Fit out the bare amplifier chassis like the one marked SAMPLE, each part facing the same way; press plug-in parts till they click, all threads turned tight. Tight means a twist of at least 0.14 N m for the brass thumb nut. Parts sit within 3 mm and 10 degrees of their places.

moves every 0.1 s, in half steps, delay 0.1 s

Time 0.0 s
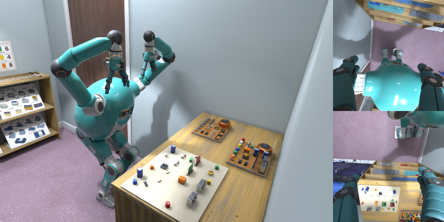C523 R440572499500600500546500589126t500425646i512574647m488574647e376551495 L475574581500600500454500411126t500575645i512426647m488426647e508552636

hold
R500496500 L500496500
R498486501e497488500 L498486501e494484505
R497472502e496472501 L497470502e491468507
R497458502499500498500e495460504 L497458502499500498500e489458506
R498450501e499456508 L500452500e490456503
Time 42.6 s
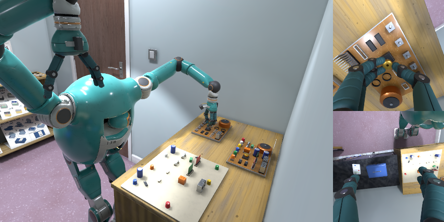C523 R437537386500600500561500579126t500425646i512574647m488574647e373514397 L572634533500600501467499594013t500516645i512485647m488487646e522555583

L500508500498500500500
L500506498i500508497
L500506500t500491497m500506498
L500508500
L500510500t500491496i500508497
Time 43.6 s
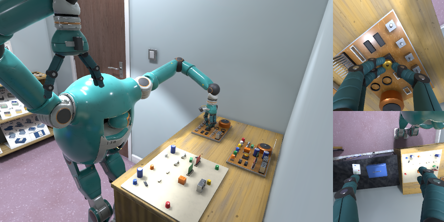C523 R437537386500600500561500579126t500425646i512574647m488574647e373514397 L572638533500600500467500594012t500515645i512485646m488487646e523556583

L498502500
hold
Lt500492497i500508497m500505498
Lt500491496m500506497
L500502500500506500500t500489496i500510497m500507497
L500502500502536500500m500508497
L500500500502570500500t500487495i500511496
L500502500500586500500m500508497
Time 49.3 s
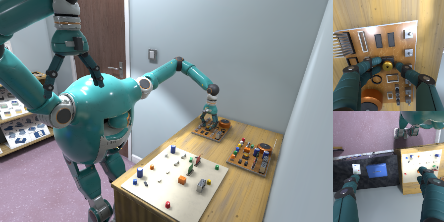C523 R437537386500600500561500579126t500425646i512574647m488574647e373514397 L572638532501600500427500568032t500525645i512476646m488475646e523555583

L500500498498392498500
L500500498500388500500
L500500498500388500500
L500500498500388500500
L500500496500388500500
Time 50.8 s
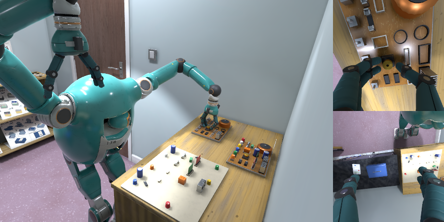C523 R437537386500600500561500579126t500425646i512574647m488574647e373514397 L572639532498600503575504433031t500525645i512476646m488476646e525557581

L502500502500388500500
L500500502500388500500
L500500504500388500500
L500500502500388500500
L500500502500388500500
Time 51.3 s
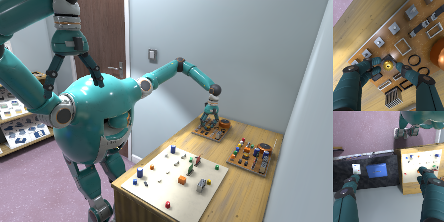C523 R437537386500600500561500579126t500425646i512574647m488574647e373514397 L573639532497600500595503532031t500525645i512476646m488476646e524556581

L498500502500388500500e493500507
L498500502498388500500
L498500500498384500500
L496502502500384502500
L498500500500388500500
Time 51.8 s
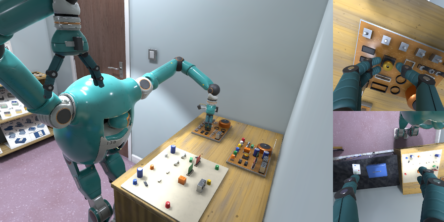C523 R437537386500600500561500579126t500425646i512574647m488574647e373515397 L572639533499600497529503596031t500525645i512476646m488476646e523555582

L498500500500396500500
L498500500500434500500
L500500500500476500500
hold
hold
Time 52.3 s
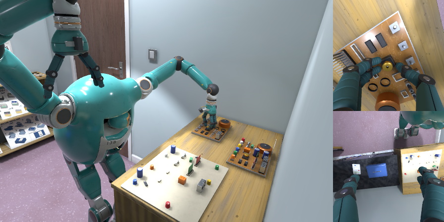C523 R437537386500600500561500579126t500425646i512574647m488574647e373515397 L572639533501600498459502591031t500525645i512476646m488476646e522554583

hold
L502500502t500492500i500508500m500508500
L504498502498500500500t500497500i500502500m500502500
Lt500489497i500508498m500509498
Lt500495500i500505500m500505500
Li500504500
Lt500504501i500498501m500503501
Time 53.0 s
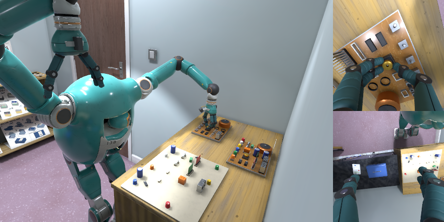C523 R437537386500600500561500579126t500425646i512574647m488574647e373515397 L572639533501600497459503591017t500517644i512483645m488483646e522553583

Lt500495498i500504499m500503499
Lt500485493i500511496m500510496
Lt500482493i500513495m500512495
Lt500488495i500509496m500509496
L500500500500506498500t500487494i500510496m500510496
L500500500500536498500
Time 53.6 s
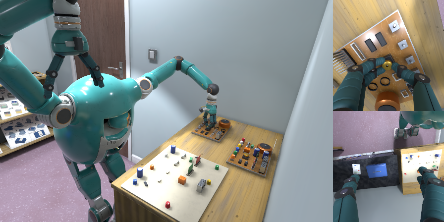C523 R437537386500600500561500579126t500425646i512574647m488574647e373515397 L572639533501600497459503591012t500514644i512485646m488486646e522553583

L502500500502570498500t500488495m500509497
L502500500502586498500
L500498500500590496500
L500500500500590496500
L500500500502590496500
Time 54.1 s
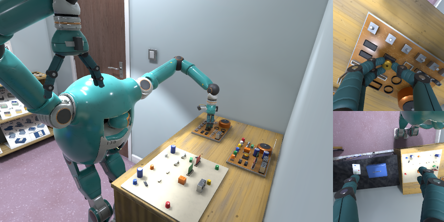C523 R437537386500600500561500579126t500425646i512574647m488574647e373515397 L573639533501600497518503598012t500514644i512485646m488487646e522553583

L500500500502590496500t500485493i500512495m500511495
L500500500502588496500t500483492i500514494m500512494
L500498500502588498500m500513494
L500498500502590498500t500482491
L500500502500590496500i500514495
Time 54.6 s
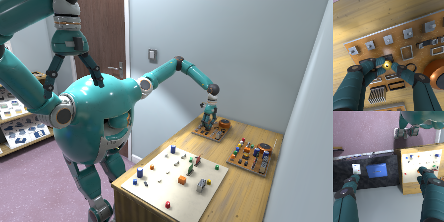C523 R437537386500600500561500579126t500425646i512574647m488574647e373515397 L573639532501600497585501552011t500514644i512485645m488487645e522554582

L500498502500590496500
L498498502502590496500
L500500502502590496500
L500498502502590496500
L500498502502588496500
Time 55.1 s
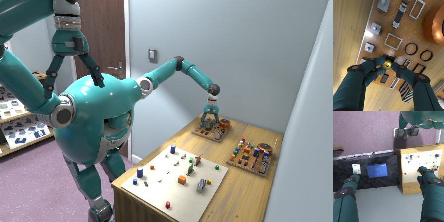C523 R437537385500600500561500579126t500425646i512574647m488574647e373515397 L573639532501600497595498470011t500514644i512485645m488487645e522554582

L500500502500588496500
L500498502500590496500
L500498502500588496500
L502498502502588496500
L502498502502588496500
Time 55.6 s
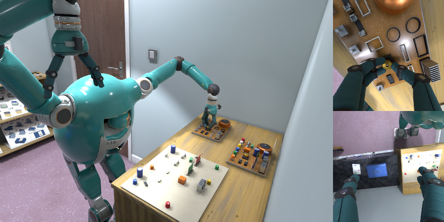C523 R437537386500600500561500579126t500425646i512574647m488574647e373515397 L572639532500600497542497409011t500514644i512485645m488488645e522554582

L502498502500588496500
L502498502500588496500
L502498500500588496500
L502498500500588496500
L502498500500588496500
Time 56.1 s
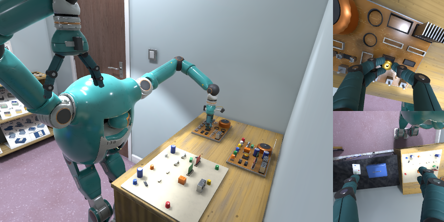C523 R437537386500600500561500579126t500425646i512574647m488574647e373515397 L572639532500600497462498408011t500514644i512485645m488488645e522554582

L502498500500590496500
L502498500500590496500i500515494m500511496
L502498500500590496500
L502498500500590496500
L502498498500590496500
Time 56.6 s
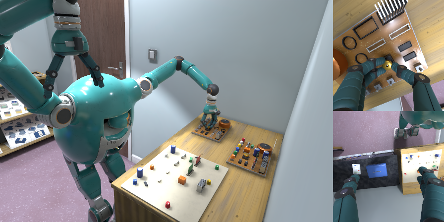C523 R437537386500600500561500579126t500425646i512574647m488574647e373515397 L572639532501600498406500467011t500514644i512485645m488488645e522553582

L502498498500590496500
L502498498500588496500
L502498498500588496500
L502498498500584496500
L502498498500552498500
